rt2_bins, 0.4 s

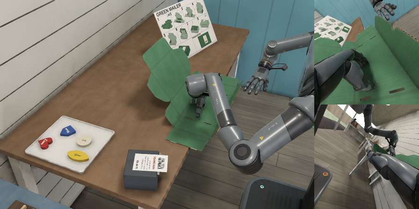R 288 -242 749, 8 38 -92, 18 90 39, 28, tips 58 103 74, 33 143 96, 6 153 101, -22 144 97. L 495 52 799, 1 1 -100, -16 99 1, 63, tips 17 -9 124, 27 -87 125, 6 -90 124, -17 -91 121. Base. Camera 220 1181 1682, 31 -74 -60, -92 -39 1

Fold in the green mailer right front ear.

0 135 123 133 122 129 123 178 128 128 128 128 128 128 128 128 128 128 128 128 128 128 128 128 128 128 70 128 129 128 128 128 128 128 128 128 128 128 128 128 128 128
